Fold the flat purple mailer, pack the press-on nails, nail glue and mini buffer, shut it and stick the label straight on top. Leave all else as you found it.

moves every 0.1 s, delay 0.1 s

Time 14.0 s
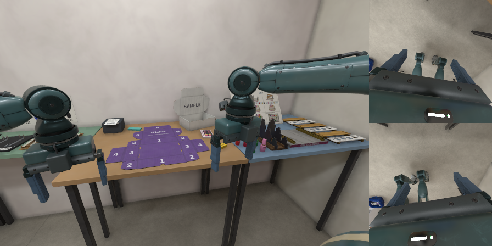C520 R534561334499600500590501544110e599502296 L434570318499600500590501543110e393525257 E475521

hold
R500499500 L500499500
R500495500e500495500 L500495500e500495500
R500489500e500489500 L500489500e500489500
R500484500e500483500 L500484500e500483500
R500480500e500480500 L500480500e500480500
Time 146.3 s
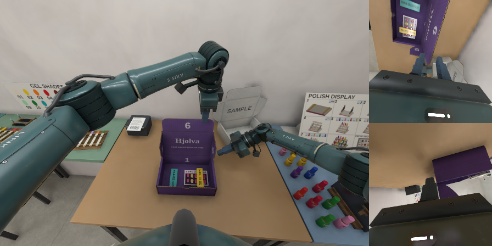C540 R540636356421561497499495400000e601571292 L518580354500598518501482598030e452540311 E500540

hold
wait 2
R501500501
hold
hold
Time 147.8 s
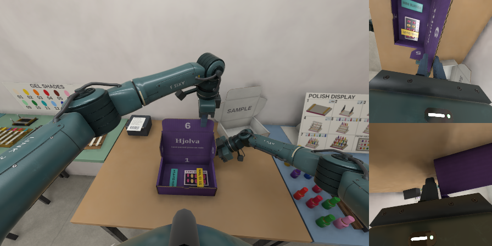C540 R525644357421561499497495400000e592576295 L518588355500599510504490599014e455544311 E500540

R500500499 L499502496515499500500
L499504493525499499500
L498506490533500499500
L498508488537500499500e479507500
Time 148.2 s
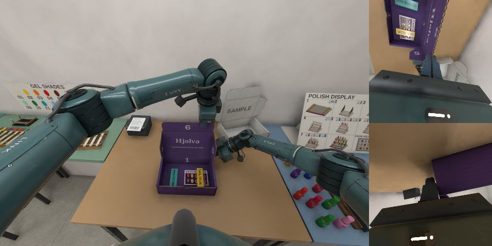C540 R525645356421561500497495400000e593576295 L518589353501597522503478597002e448545311 E500540

L498511489539500499500e488512499
L499512490540499499500e499512499
L499513492538499499500e512501500
L499514493536500499500e526490500
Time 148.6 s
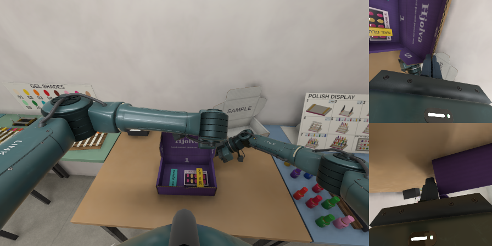C540 R525644356421562500497495400000e593576295 L518592348502567574502425567002e442548311 E500540

L500513495531500499500e538481499
L500512496524500499538e545476496
L500510498515500499500e535483495
L500509497e519495497
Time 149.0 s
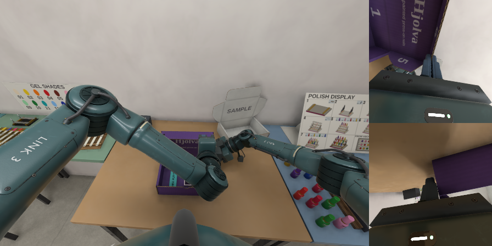C540 R525644356421561500497495400000e593576295 L518596345503529596501404529002e456541311 E500540

L499513493498500500500e505503499
L499518489493500500500
L499523486488500501500
L499524483484500501500
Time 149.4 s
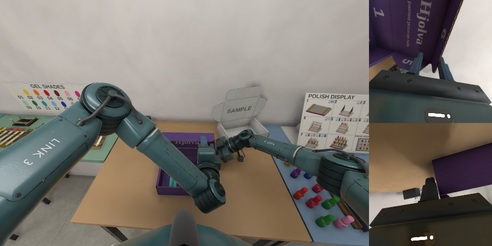C540 R525645356421561500497495400000e593576295 L517601342504524597501403524040e461542310 E500540

L499524480480500501500
L498522477478500501500
L498521476476500501500
L498521475476500501500
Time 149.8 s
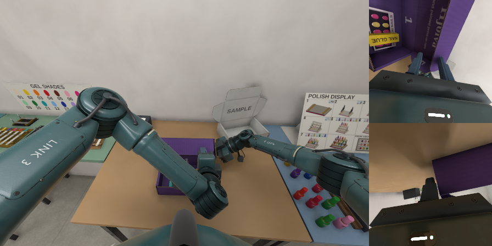C540 R525645356421561500497495400000e593576295 L517609335503544590501410544040e458544310 E500540

L498523474478500501500
L498525475480500501500
L498527478484499501500
L498529482487499501500
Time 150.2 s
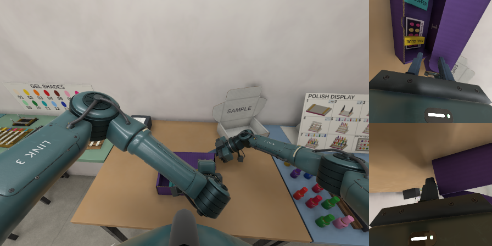C540 R525644356421561500497495400000e593576295 L517618323503571570503430571040e454547311 E500540

L499530486491500501500
L499528491493500501500
L500525494495500500500
L500522496497500500500
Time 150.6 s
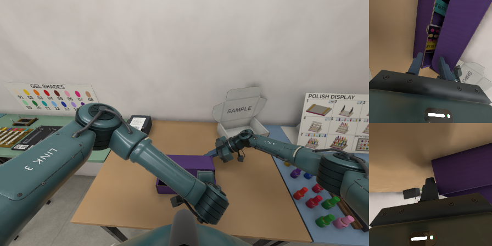C540 R525644357421562500497495400000e593576295 L516629316502580560503440580040e454553310 E500540

L500518498
L500515499
L500510499
L500505499
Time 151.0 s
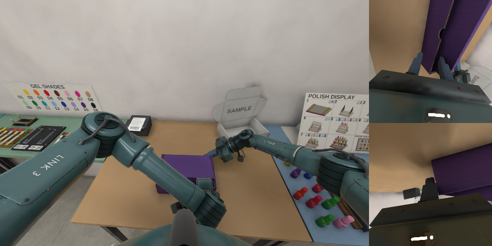C540 R525644356421562500497495400000e593576295 L516637314502582558503442582040e454558309 E500540

L500501496
L500499492
L500499494
L500500497
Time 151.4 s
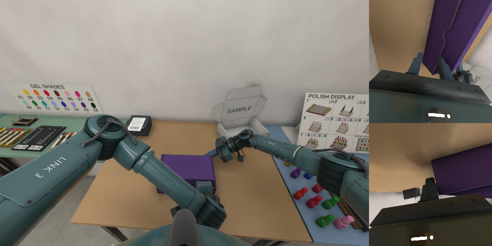C540 R525644356421562499497495400000e593576295 L516638311502581558503442581040e455559308 E500540

hold
hold
R500496507 L495495489
R501491512500500499500 L489490482499499499480
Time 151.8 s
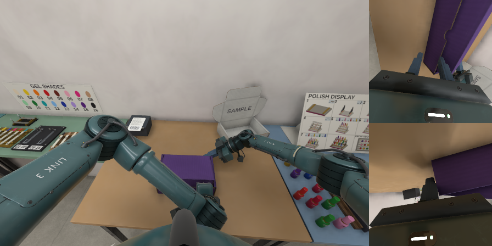C540 R525645356421562499497495400000e593576295 L516638310502582558503442581040e455559308 E500540

R501478510500500495500 L483488490496496494500
R501467500499500489500 L479488506493491489500e461490505
R497460487499500481500 L473486516491485482500e441488503
R490462473498500476500 L468484521489481477500
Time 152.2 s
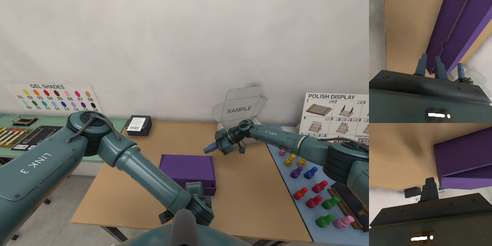C540 R525634359428570499496495400000e594569297 L509632308507585553489448585020e446557310 E500540

R482469460497499473500 L466484522488478476500
R478479451497499472500 L467485523489476476500
R478491449497499471500 L469487522489475476500
R481500454497499473500 L469489523490475477500
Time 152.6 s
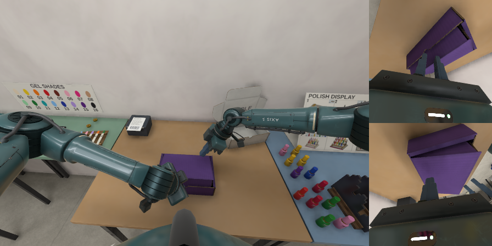C540 R518623342461592496495494400000e597546302 L495626317522588543448473581020e416554305 E500540

R487508467498499480500e463479515 L469490523491475477500e450499468
R493514479499499488500 L470491523491475477500
R497517488 L471492524492475476500
R499518492 L471493525492475476500
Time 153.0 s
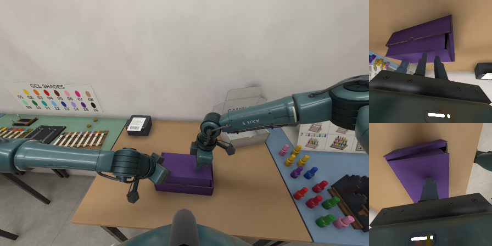C540 R514626330484599494495494400000e584536308 L484622325534584542421502561020e395554292 E500540

R499518495 L469493526493476476500
R500518496 L468494528494476475500
R500516498 L467495531494476474500e480501471
R500513499 L465496533494477474500e485500476
